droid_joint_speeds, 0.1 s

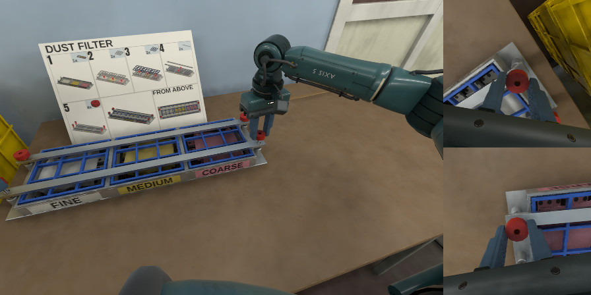R joints 83 47 -81 89 -95 94 -144, 512 -257 88, 0 0 -100, -11 99 0, 30. L joints 84 54 -81 81 -94 94 157, 525 352 91, 0 0 -100, 76 65 0, 31. Torso joints 263. Base. Head -17 43. Camera 109 -24 456, 70 -22 -68, -29 -96 0

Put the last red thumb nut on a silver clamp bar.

[-0.02, 0.00, -0.01, 0.00, -0.01, -0.02, 0.00, 0.84, -0.02, 0.00, -0.01, 0.00, -0.01, -0.02, 0.00, 0.84, 0.000, 0.000, 0.000, 0.00, 0.00, 0.00]
